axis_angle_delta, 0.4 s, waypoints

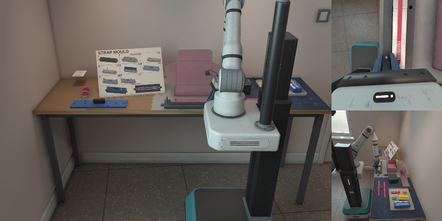R 115 -307 50, 39 5 -92, 11 -99 -1, 21. Base. Camera 316 1377 839, 3 -89 -45, -100 -3 -1

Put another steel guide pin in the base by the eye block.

position: -0.6 -0.5 3.2; rotation: -0.27 -0.36 -0.89 1.1
base: 0.0 0.0 0.0
